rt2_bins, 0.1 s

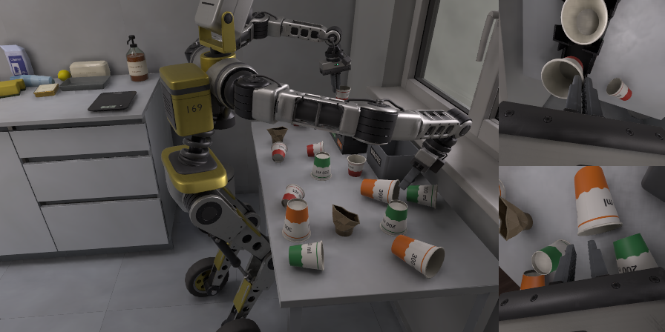R 441 -395 834, -38 20 -90, 85 47 -26, 20. L 577 150 928, 13 -4 -99, -95 28 -14, 4. Base. Camera -296 -1024 1431, 33 79 -51, 92 -40 -4

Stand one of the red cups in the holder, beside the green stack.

0 126 128 125 128 128 127 208 128 128 122 128 126 127 254 128 128 128
